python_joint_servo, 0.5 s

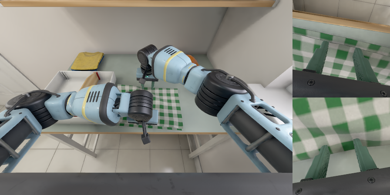R joints 107 -5 -83 39 74 -84 48, 644 -8 804, 4 -1 -100, 7 100 0, 44. L joints 97 18 -87 114 58 -95 89, 419 11 807, 20 -2 -98, 8 100 -1, 44. Torso joints 381. Base. Head 0 52. Camera 199 0 1276, 61 0 -79, 0 -100 0
right.servo_j([1.861, -0.083, -1.454, 0.673, 1.298, -1.458, 0.831])
right.gripper.move(0.044)
left.servo_j([1.700, 0.305, -1.513, 1.984, 1.013, -1.652, 1.551])
left.gripper.move(0.044)
torso.move(0.381)
base.move(0.000, 0.000, 0.000)
head.move(0.000, 0.909)

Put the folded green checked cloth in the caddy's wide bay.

right.servo_j([1.849, -0.087, -1.456, 0.662, 1.290, -1.445, 0.827])
left.servo_j([1.687, 0.304, -1.522, 1.976, 0.995, -1.640, 1.548])
